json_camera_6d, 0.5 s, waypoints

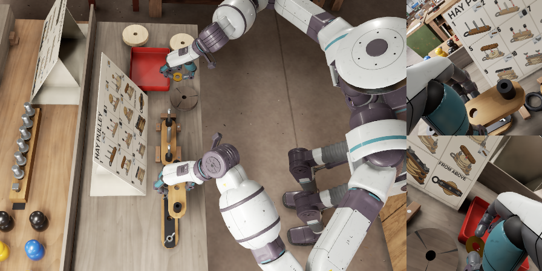R -101 -227 1806, -11 50 86, -99 -8 -8, 17, tips 24 31 134, 26 83 135, 9 55 78. L -85 163 1473, -8 51 86, 100 0 9, 49, tips 22 -22 153, 34 -92 155, 8 -92 154. Base. Camera 1507, 8 -51 -86
{"right": {"position": [-0.101, -0.227, 1.806], "rotation": [-0.025, 0.860, -0.510, -0.994, -0.077, -0.081], "gripper": 0.017, "thumb": [0.024, 0.031, 0.134], "index": [0.026, 0.083, 0.135], "middle": [0.009, 0.055, 0.078]}, "left": {"position": [-0.085, 0.163, 1.473], "rotation": [-0.044, -0.862, 0.505, 0.996, 0.004, 0.093], "gripper": 0.049, "thumb": [0.022, -0.022, 0.153], "index": [0.034, -0.092, 0.155], "middle": [0.008, -0.092, 0.154]}, "base": [0.000, 0.000, 0.000]}

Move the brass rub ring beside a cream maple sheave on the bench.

{"right": {"position": [-0.222, -0.371, 1.882], "rotation": [-0.154, 0.842, -0.517, -0.982, -0.190, -0.017], "gripper": 0.002, "thumb": [0.024, 0.034, 0.132], "index": [0.027, 0.077, 0.133], "middle": [0.009, 0.055, 0.078]}, "left": {"position": [-0.085, 0.163, 1.472], "rotation": [-0.044, -0.862, 0.505, 0.996, 0.004, 0.093], "gripper": 0.034, "thumb": [0.024, -0.062, 0.141], "index": [0.033, -0.072, 0.151], "middle": [0.007, -0.071, 0.147]}, "base": [0.000, 0.000, 0.000]}
